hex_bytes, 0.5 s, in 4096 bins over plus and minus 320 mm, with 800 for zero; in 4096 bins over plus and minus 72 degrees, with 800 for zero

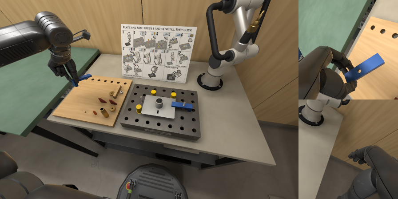R 469 253 102, 0 100 0, 37 0 93, 96, tips 15 -12 123, 21 106 124, 4 106 125, -13 107 122, -28 104 102. L -360 334 375, 4 96 -27, 84 -18 -51, 19, tips 15 -31 124, 24 -66 126, 5 -65 125, -10 -42 57, -22 -41 52. Base. Head 12 44. Camera 494, -3 80 60, 100 3 0

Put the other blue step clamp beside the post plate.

7FE802802800800800000800800800800800800800800800800800800800800800981B4384D8927E9BBFF35800800800800800800800800800800800800800800800800800800800800
